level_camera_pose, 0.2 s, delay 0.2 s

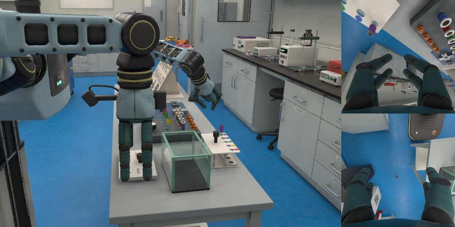R -61 261 532, 0 100 0, -6 0 100, 112, tips 19 -66 131, 19 66 131, -19 66 131, -19 -66 131. L 161 367 1224, 38 81 45, -78 3 62, 23, tips 19 20 131, 19 -20 131, -19 -20 131, -19 20 131. Base. Camera 540, 0 32 95, 100 0 0
R485565383500600500494500600112t500500500i500500500m500500500r500500500 L540592556538581545422503562023t500500500i500500500m500500500r500500500 B500500500

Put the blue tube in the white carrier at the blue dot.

L520594577530581550413501550023
